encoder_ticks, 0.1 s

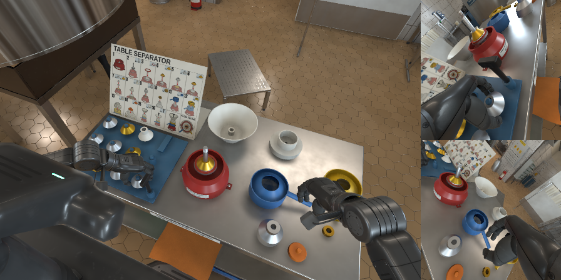R joints 105 89 -96 124 89 -57 6, 397 -328 195, 1 0 -100, 86 50 1, 26, tips 15 26 124, 24 67 125, 7 67 125, -10 41 66, -21 40 59. L joints 16 62 -32 129 54 -57 6, 355 205 24, 0 0 -100, -72 70 0, 57, tips 15 -10 125, 24 -82 126, 6 -81 126, -10 -40 65, -21 -39 59. Torso joints 257. Base. Camera 62 -188 810, 56 23 -79, 39 -92 1
3244,3063,952,3461,3061,1404,2112,26,15,26,124,24,67,125,7,67,125,-10,41,66,-21,40,59,2227,2753,1680,3521,2659,1402,2115,57,15,-10,125,24,-82,126,6,-81,126,-10,-40,65,-21,-39,59,257,0,0,2048

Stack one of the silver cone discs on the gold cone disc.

3244,3063,952,3461,3061,1404,2112,26,14,27,124,25,68,125,7,67,125,-10,41,65,-21,40,59,2250,2764,1692,3542,2684,1376,2128,54,15,-11,125,24,-81,126,6,-81,126,-10,-41,63,-21,-39,57,257,0,0,2048
